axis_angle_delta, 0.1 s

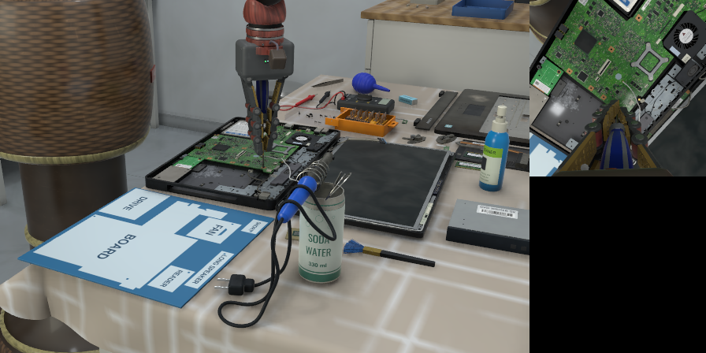R 441 -340 62, -1 0 -100, 96 28 -1, 10. Base. Camera 416 -1443 457, 2 92 -39, 100 -2 1

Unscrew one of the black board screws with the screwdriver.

position: 0.1 0.0 0.1; rotation: 0.23 0.02 -0.97 0.3; gripper: 0.1
base: 0.0 0.0 0.0
